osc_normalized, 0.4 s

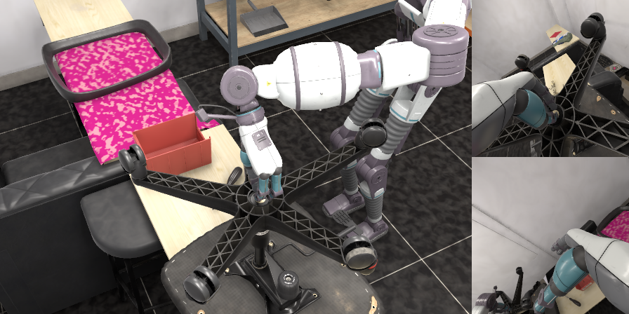R 548 -176 730, 40 85 -33, 83 -49 -25, 119, tips 21 -14 152, 30 130 154, 6 130 155. L 799 515 432, 1 -2 -100, 12 -99 2, 4, tips 21 -46 153, 33 -70 154, 9 -71 154. Camera 1181 1247 1388, -28 -64 -72, -90 43 -3

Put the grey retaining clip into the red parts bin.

[0.000, 0.001, 0.000, 0.000, 0.000, 0.000, -1.00, 0.000, 0.000, 0.000, 0.000, 0.000, 0.000, 0.000, 0.000, 0.000, 0.008, -0.023, -0.046, 0.000, 0.000, 0.000, 0.92, 0.000, 0.000, 0.000, 0.000, 0.000, 0.000, 0.000, 0.000, 0.000]
